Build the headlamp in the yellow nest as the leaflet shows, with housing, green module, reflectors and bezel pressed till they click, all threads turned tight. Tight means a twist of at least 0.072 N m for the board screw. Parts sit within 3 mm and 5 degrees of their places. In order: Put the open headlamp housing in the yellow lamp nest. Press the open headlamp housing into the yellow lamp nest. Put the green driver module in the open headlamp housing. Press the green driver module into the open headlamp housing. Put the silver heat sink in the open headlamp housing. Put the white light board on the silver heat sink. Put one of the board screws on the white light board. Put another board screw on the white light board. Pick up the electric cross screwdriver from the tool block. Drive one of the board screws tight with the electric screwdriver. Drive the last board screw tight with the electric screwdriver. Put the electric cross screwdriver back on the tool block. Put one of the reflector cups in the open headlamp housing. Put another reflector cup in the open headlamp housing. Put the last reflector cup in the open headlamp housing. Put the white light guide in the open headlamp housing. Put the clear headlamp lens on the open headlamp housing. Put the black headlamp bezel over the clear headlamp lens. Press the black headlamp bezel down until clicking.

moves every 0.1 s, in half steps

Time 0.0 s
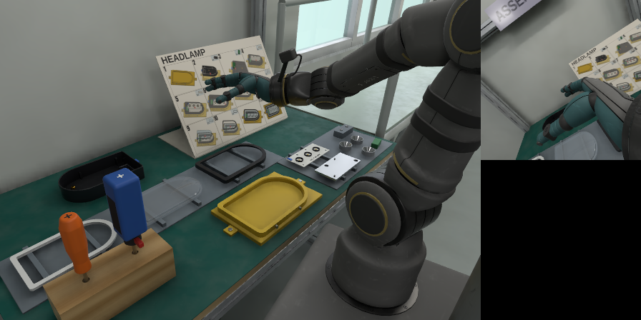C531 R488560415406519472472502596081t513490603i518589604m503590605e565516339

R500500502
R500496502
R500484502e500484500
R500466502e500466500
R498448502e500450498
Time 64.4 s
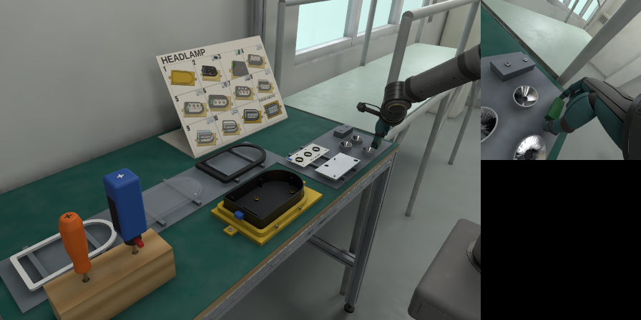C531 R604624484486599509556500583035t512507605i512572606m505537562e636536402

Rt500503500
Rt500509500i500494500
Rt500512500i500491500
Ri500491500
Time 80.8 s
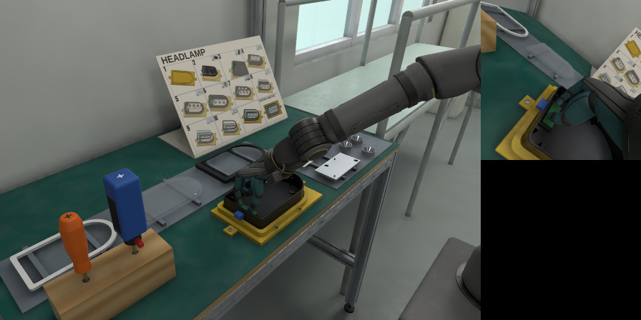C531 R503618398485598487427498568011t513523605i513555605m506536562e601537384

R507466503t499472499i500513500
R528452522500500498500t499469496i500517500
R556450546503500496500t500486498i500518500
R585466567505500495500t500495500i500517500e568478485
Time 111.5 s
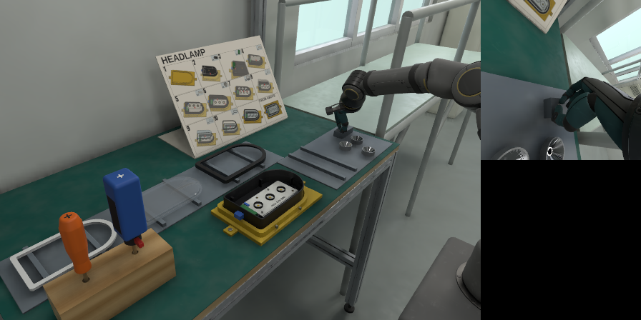C531 R582623501517598501494500600000t515533590i515551591m506537562e616556409

Rm500500497
hold
R500504500m500500497
Rm500500497
R500502500
Rm500500497
hold
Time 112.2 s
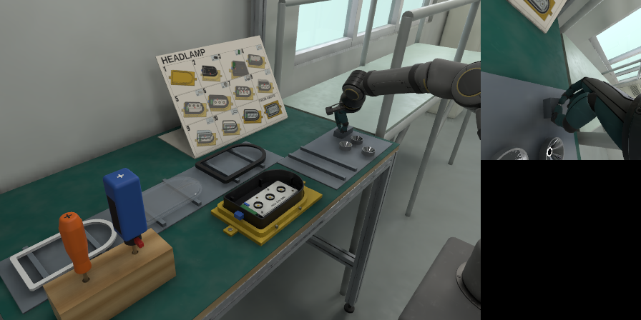C531 R582623501517598501494500600000t515533590i516550591m506537556e616556409

hold
R500496500
R500488500
R500474500
R498462498
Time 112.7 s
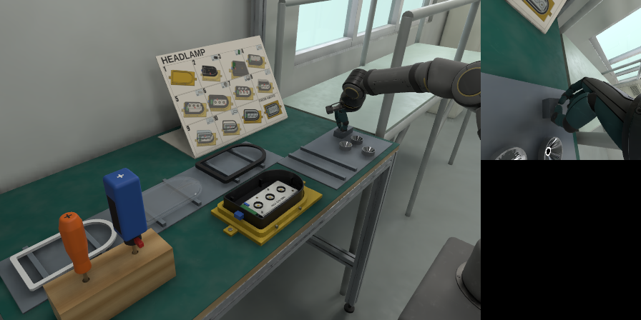C531 R582622501517598501494500600000t515533590i516550591m506537555e616555409

R492454488
R483450472
R464458442
R447470414
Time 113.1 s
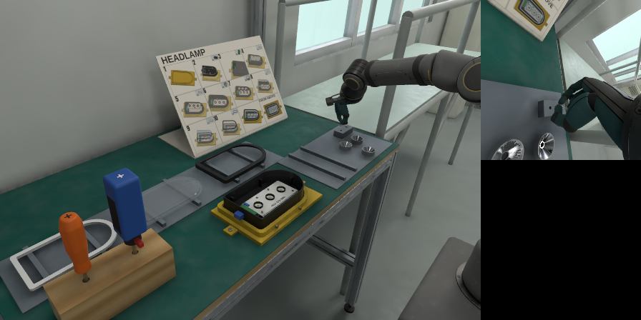C531 R579614497517598501494500600000t515533590i516550591m506537555e616551405

R435486392
R429494382e483446440
R428498378e483454442
R426500378e482460446
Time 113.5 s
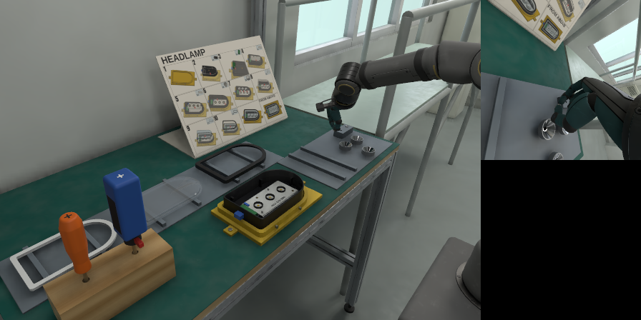C531 R569612479517599502494500600000t515533590i516550591m506537555e613542395

R426500378e480466447
R424500377e477472451
R426500378e477478453
R426500378e477482459
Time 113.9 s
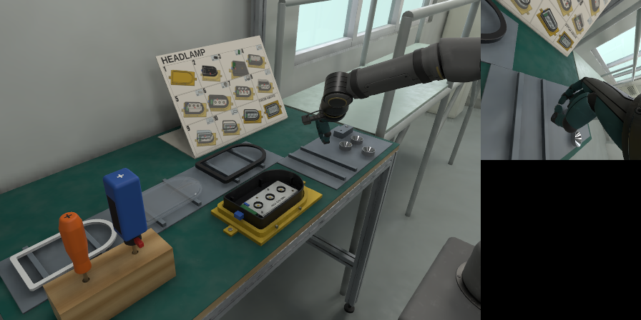C531 R558613462517598502494500600000t515533590i516550591m506537555e610537387

R426500378
R426500378
R426500378
R428500378
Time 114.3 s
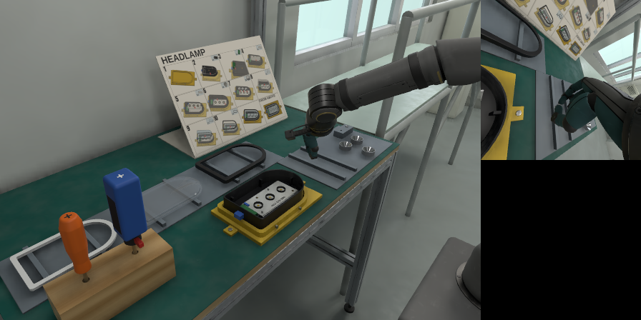C531 R545613440517598501494500600000t515533590i516550591m506537555e606535381

R431506385
R437512394
R452524421
R469534449e475514513
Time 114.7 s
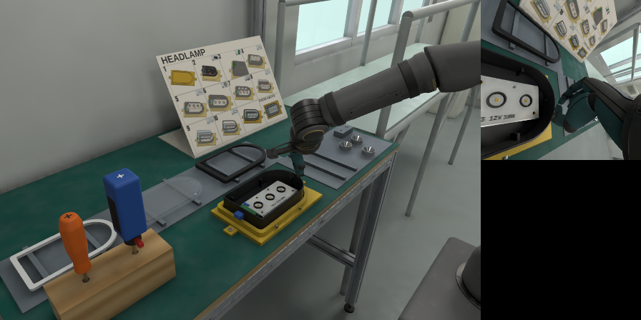C531 R534614422517598501494500600000t515533590i516550591m506537555e600535379

R485538475
R494534491
R498522498
hold
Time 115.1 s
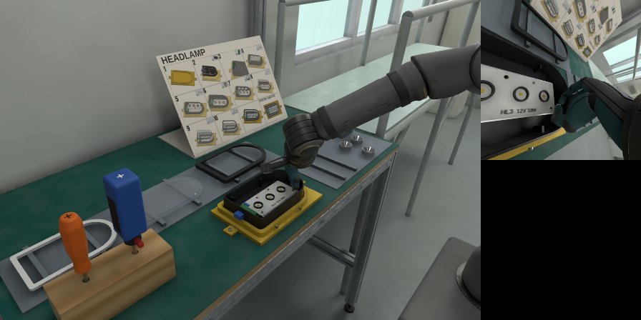C531 R532619419518598501494500600000t515533590i516550591m506537555e598537381

hold
hold
Ri500496498m500501499
hold
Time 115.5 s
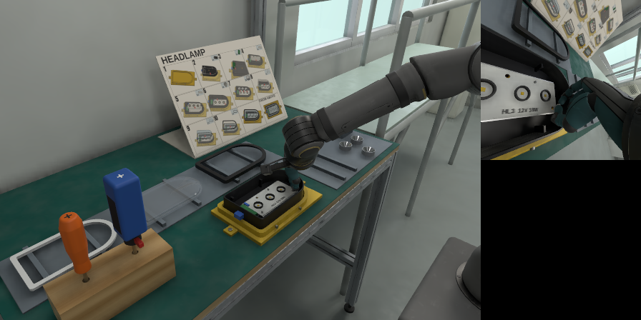C531 R532620419517598501494500600000t515533590i515550591m506537555e598537382

R502500502
R502504500
R502506500
R502508500
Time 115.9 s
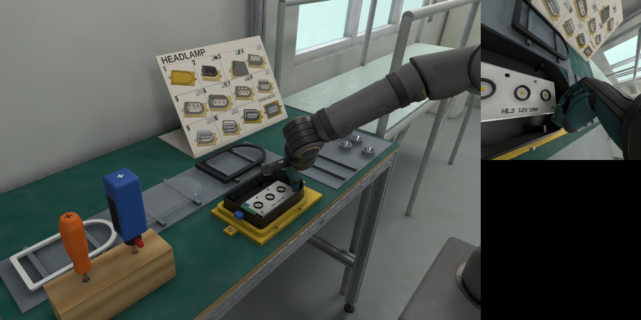C531 R532621419517598501494500600000t515532590i515550591m506538554e598538382

R502508502
R502508502
R500506500
R500504500
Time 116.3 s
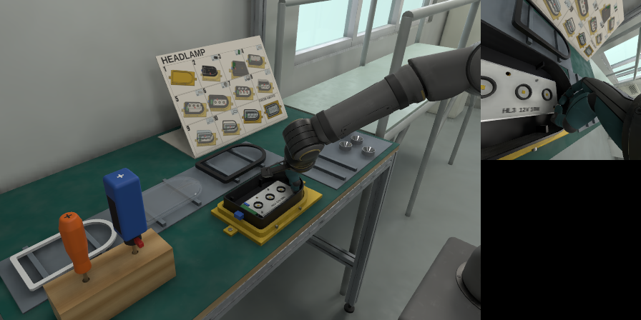C531 R533622419517598501494500600000t515532590i515549591m506538554e597538382

hold
Rt500502499
hold
hold
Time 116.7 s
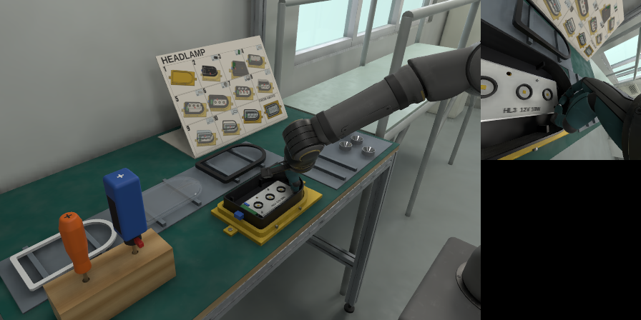C531 R533622419517598501494500600000t515532590i515549591m506538554e597538382

R500502502
hold
hold
R500502500
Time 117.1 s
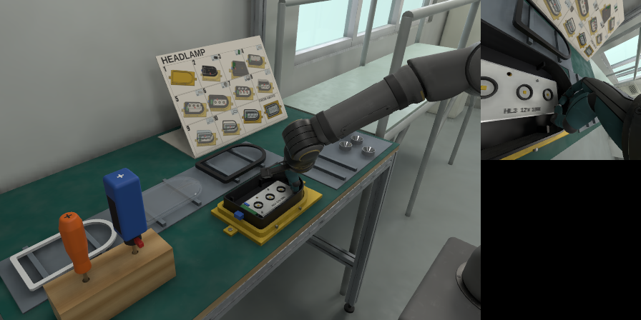C531 R532622419517598501494500600000t515532590i515549591m506538554e597538382

hold
R502500498
hold
hold
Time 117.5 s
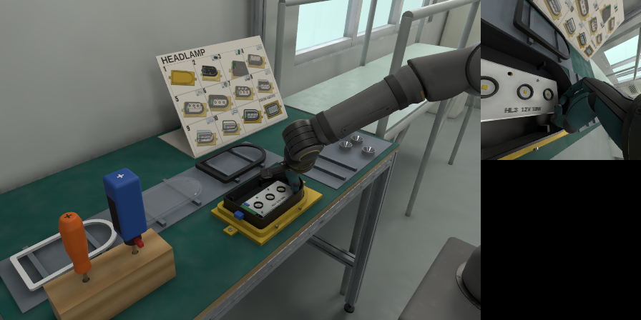C531 R532622419517598501494500600000t515532590i515549591m506538554e597538382

R504502501
R504502503
R503502505
hold
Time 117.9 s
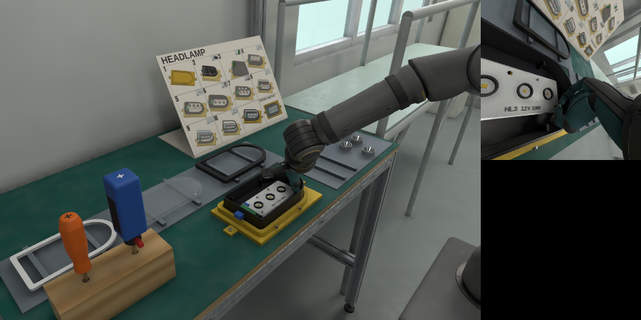C531 R533622419517598501494500600000t515531590i515549591m506538554e597538382

R499502504
R499502504
R497502504
hold
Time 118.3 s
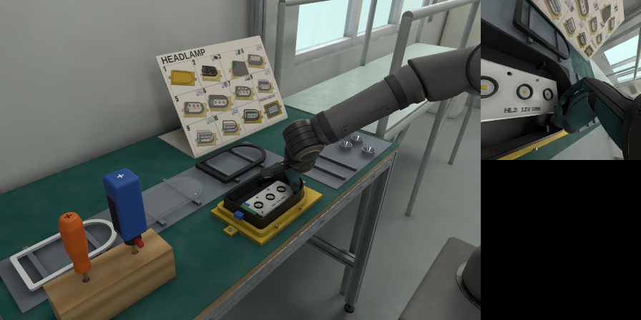C531 R533622419517598501494500600000t515531590i515549591m506538554e597538382

R500502502
R502502500
hold
hold
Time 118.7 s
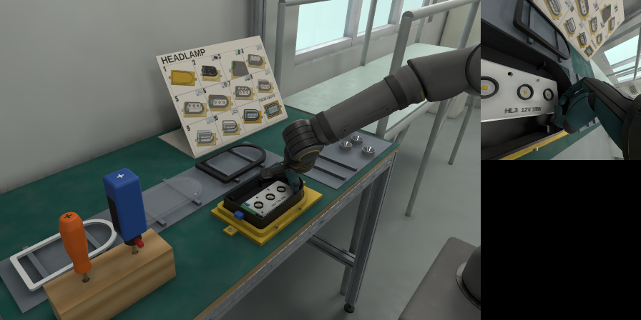C531 R532622419517598501494500600000t515531590i515549591m506538554e597538382

hold
R500500502
R497500504
hold
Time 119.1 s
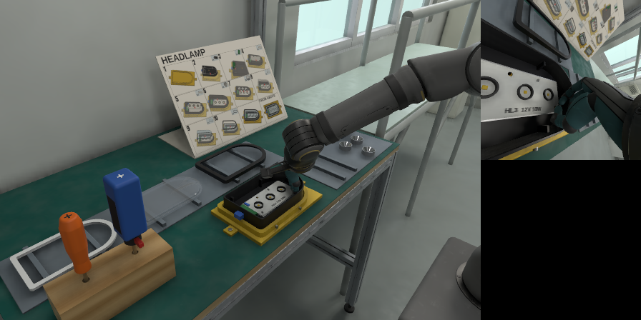C531 R532622419517598501494500600000t515531590i515549591m506538554e597538382

R498500500
R500500498
R503500496t500504499
R504500499
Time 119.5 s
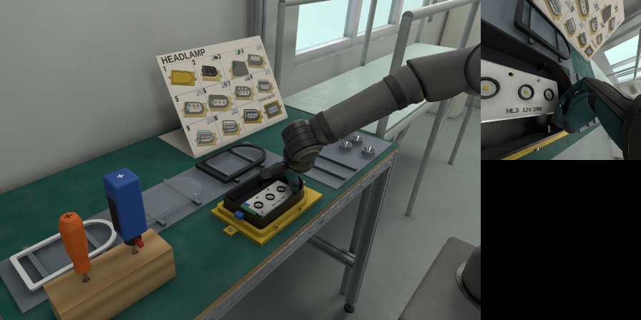C531 R532622418517598501494500600000t515531591i515549591m506538554e597538382

R506500499
R506500503
R505500505
R503500507
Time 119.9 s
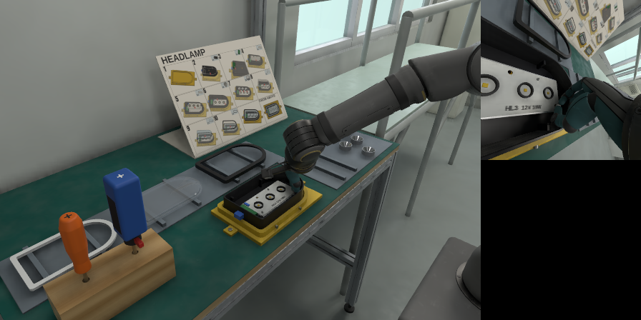C531 R533622418517598501494500600000t515531591i515549591m506538554e597538382

R501500506t500503499i501498499
R499500506m500500501
R497500506t500504498i500498499
hold
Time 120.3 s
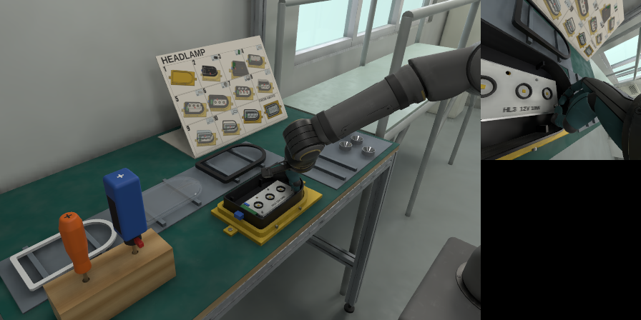C531 R533622419518598501494500600000t514532591i516549591m506537554e597538382

R496502501
R500502500m500500499
hold
R502502498
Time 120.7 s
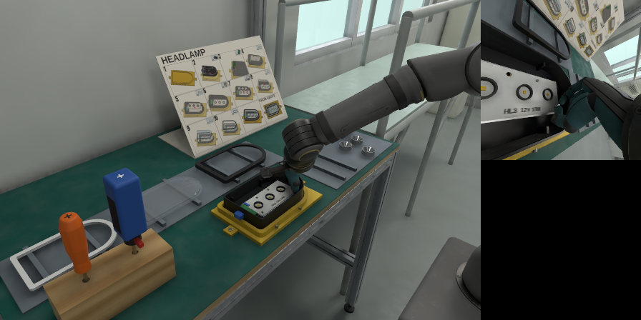C531 R532622419517598501494500600000t514532590i515549591m506537554e597538382

hold
hold
hold
R500502502
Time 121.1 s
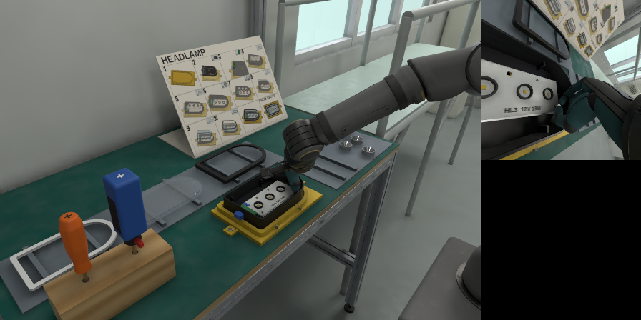C531 R533622419517598501494500600000t514532590i515549591m506537554e597538382

R497500504
R496500501
R496500497
R501500496
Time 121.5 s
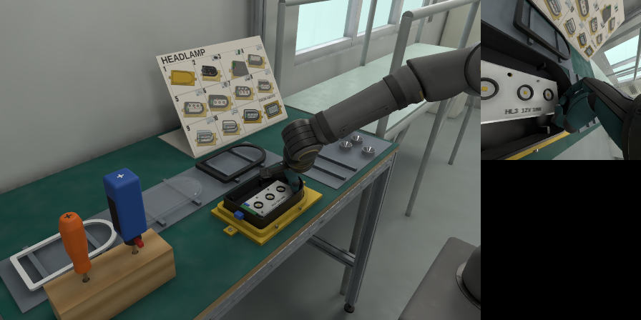C531 R532622419517598501494500600000t514532590i515549591m506537554e597538382

R503500494
R505500497
R506500499m500500501
R508500502
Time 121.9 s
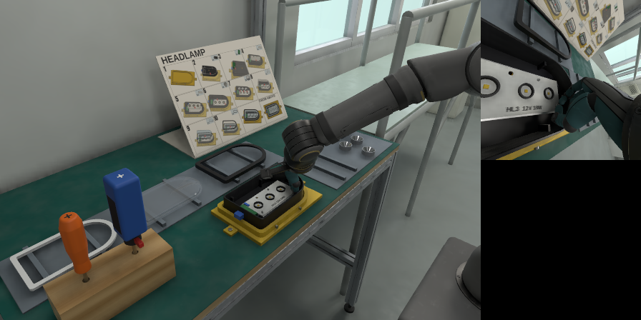C531 R532622418517598501494500600000t515533590i515550591m506537554e597538382

R507500503
R505500507
R502500509
R500500508
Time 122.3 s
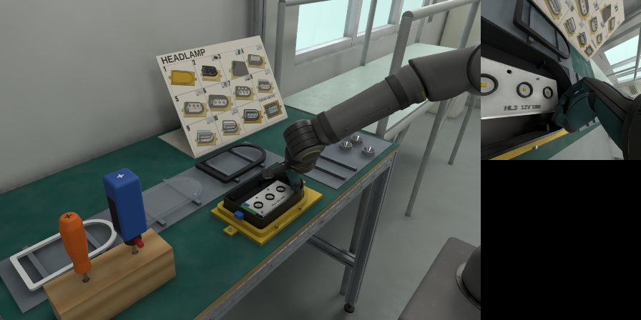C531 R533622419518598501493500600000t515533590i515549591m506537554e597538382

R498500508
R495500507t501504498
R495500505
R498500502t501504498
R500502500i500499500
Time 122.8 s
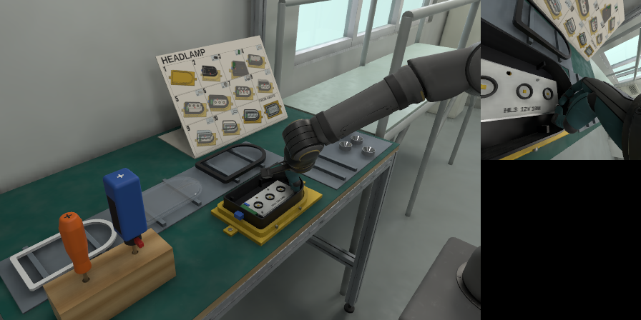C531 R533622419518598501494500600000t514532591i515548591m506537555e597538382

Rm500500499
Rt502505498
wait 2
R502500502t503510494i502492496m500500501
R502500500t503511494i502491495
Rt500504498i500497498
Rt499499500i499501500m500500499
Rt499498500
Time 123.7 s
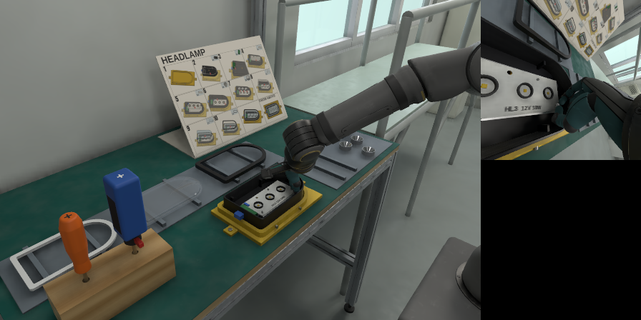C531 R533622419517598501494500600000t514533590i515549591m506537554e597538382

Rt500497500i500502500
Rt500497500i500503500
hold
Ri499503500
Rt500498500
R502496502i499503501
R502490502i499503501
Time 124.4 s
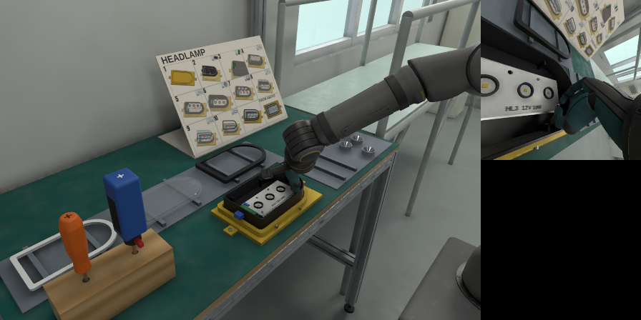C531 R533622418518598501494500600002t514530590i515551590m506537553e597538382

R502482502
R502476502i499503501
R500468500t499499501i500500501
R500460500i500498500m500500501
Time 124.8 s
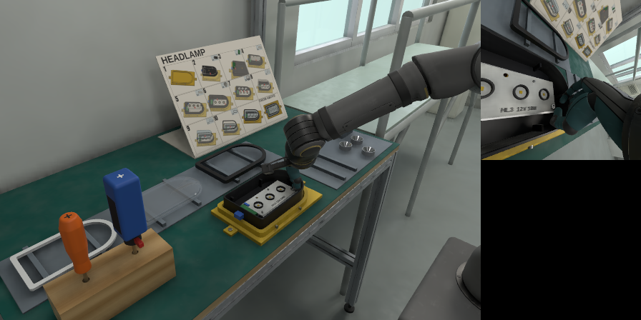C531 R533619419517598501494500600005t514528590i515554592m506537553e598537380

R500460500t500499500m500499504
R502464502t501499500m500500505
Rm500500505
R500488502m500500505
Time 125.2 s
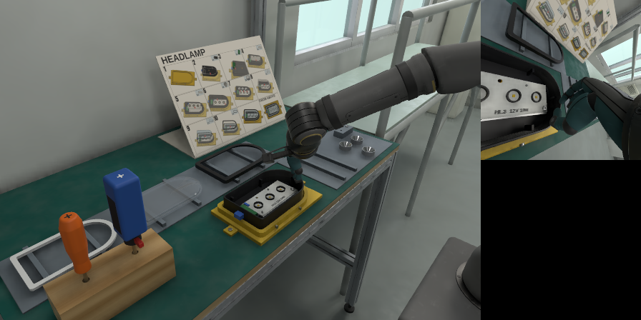C531 R533614419517598501494500600005t514527591i515552592m506537557e600535378

R500496500
hold
Rm500500501
hold
R508500512t500496500i500503500
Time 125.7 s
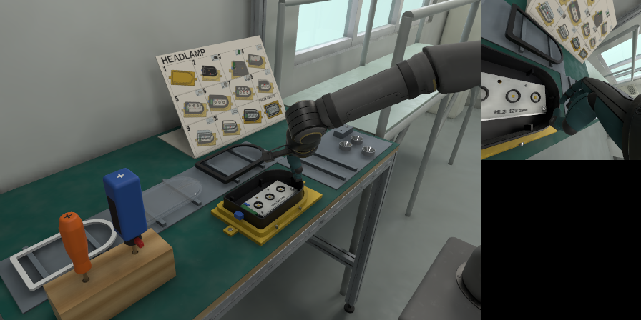C531 R533613418517598501494500600005t514527591i515552592m506536562e600535378

R519500530500502500500
R534500555500506500500e518500510
R550498581500508500500e524500515
R561498597500508500500e527500517
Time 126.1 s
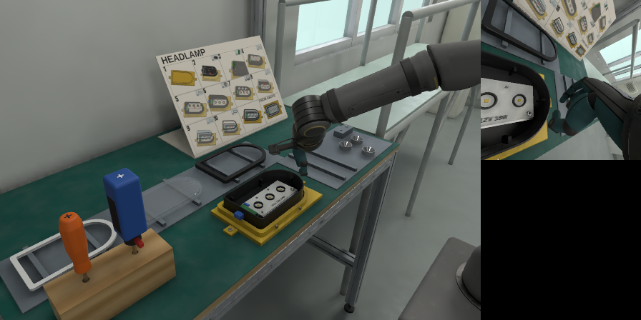C531 R538613427518598500497500600010t514523591i515555592m506536562e602535379

R569498609502508500500
R572498614502510500500
R573498616502510500500
R573500618500510500500
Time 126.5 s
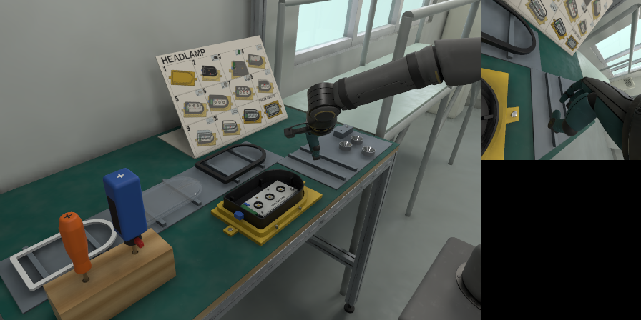C531 R548613443517598500501500600010t514523591i515555592m506536562e606535382

R573500616500510500500
R573500616500510500500
R573498616502510500500e520524547
R573500616502510500500
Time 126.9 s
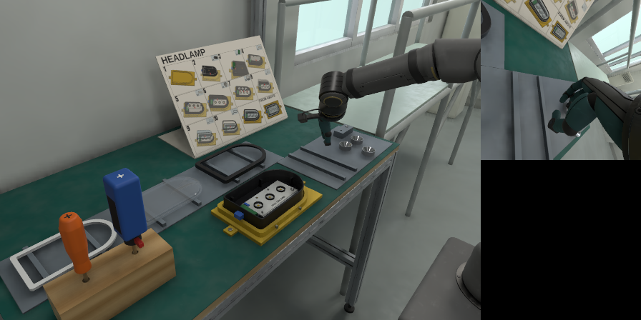C531 R561613464517598499507500600010t514523591i515555592m506536562e608538389

R573500616502510500500
R573500616500510500500
R573498616500510500500
R573500616500510500500
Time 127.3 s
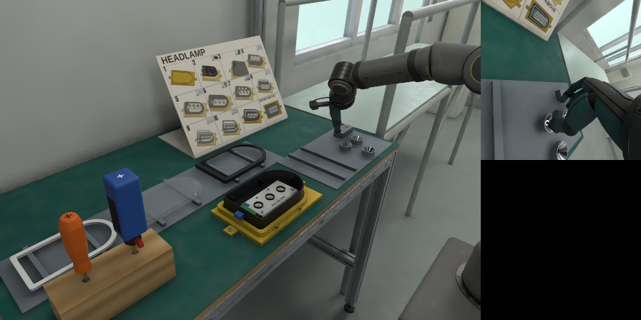C531 R572612483517598497513500599010t514523591i515555592m506536562e611544397

R573500616502510500500
R572502614502508500500
R567504607502508500500
R556512588502508500500
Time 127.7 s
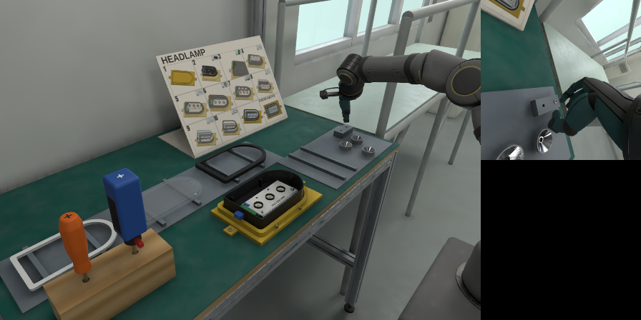C531 R584613501517599496518501598010t514523591i515555592m506536562e612554407

R541522563
R523530539
R511530518e505524515
R502526509
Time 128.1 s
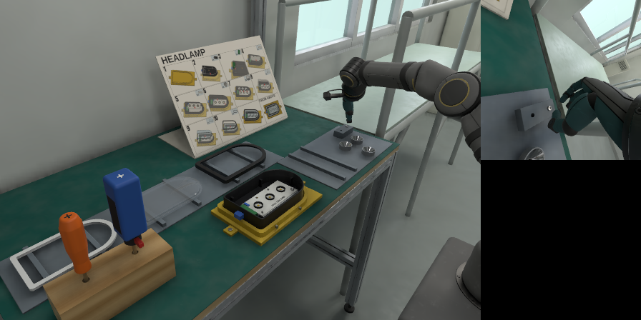C531 R588617507517599496520500598010t514523591i515555592m506536562e611562412

hold
hold
hold
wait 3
R500498498
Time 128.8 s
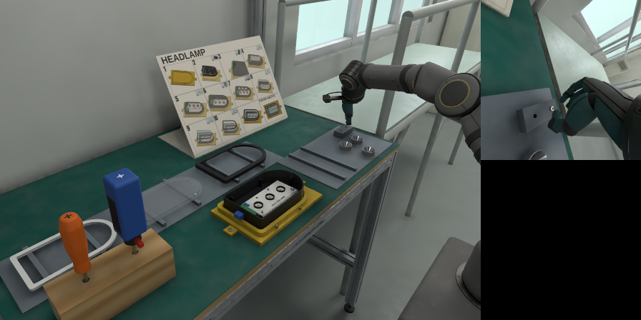C531 R588619507517599497520500598010t514523591i515555592m506536562e612563412

hold
hold
hold
R500500500
R500504500
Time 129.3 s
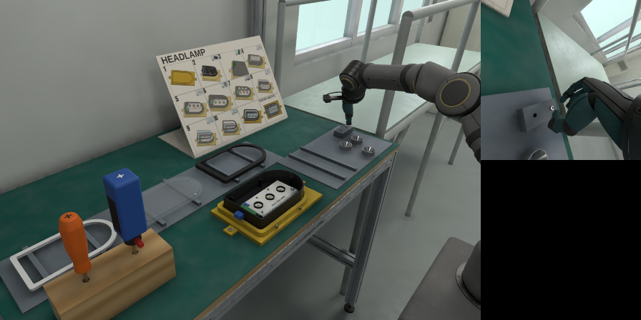C531 R588619507517599497520500598010t514523591i515555592m506536562e612562412

R500508500
R500512500
R498512500
R498512500
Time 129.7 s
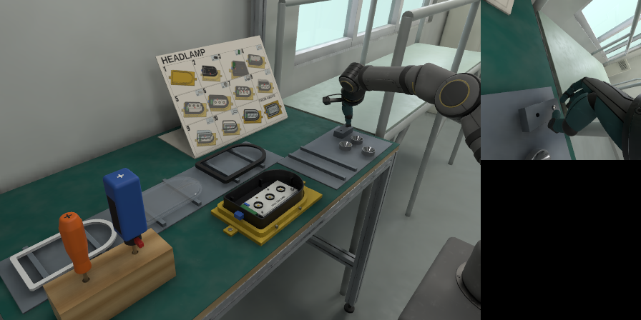C531 R588621507517599497520500598010t514523591i515555592m506536562e612563412

R500512500
R500512500
R500512500
R500512500
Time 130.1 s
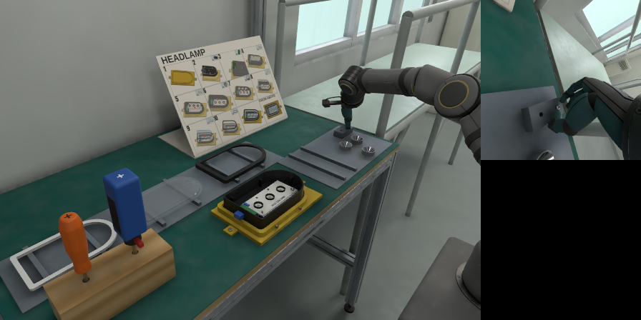C531 R588622507517599497520500598010t514523591i515555592m506536562e612563413

R500510500
R500508500
hold
R500500500
Ri499501501
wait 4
R500500500t500505500i500496501
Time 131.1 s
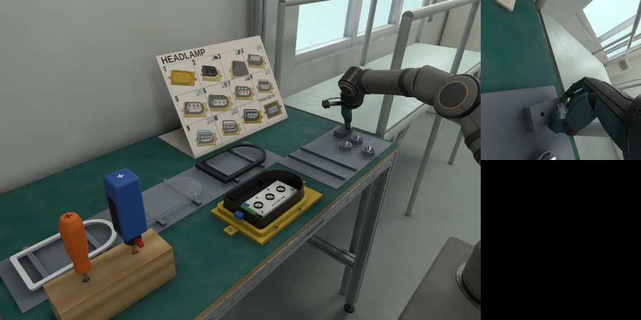C531 R588623507517599497520500598010t514523591i514555591m506536562e612563413

hold
Ri500495500
Rt500502500i501495500
Ri501495500
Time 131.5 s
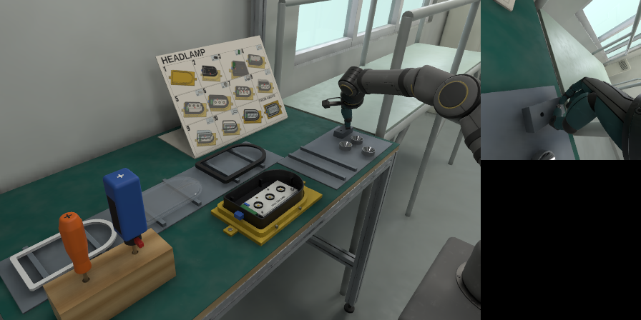C531 R588623507517599497520500598003t514528591i515550592m506536562e612563413

Rt500501500i501495500
Rt500503500i500500499
Rt500504500i499502500
Rt500504500
